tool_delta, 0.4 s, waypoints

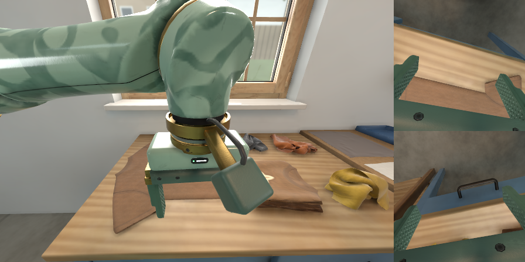R 445 252 67, 0 100 0, -100 0 0, 110. L 1 197 137, 0 100 0, -100 0 -7, 104. Base. Head 0 26. Camera 1160, 0 44 90, 100 0 0

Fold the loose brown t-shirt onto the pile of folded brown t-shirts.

L482528516500500473490 B500500500
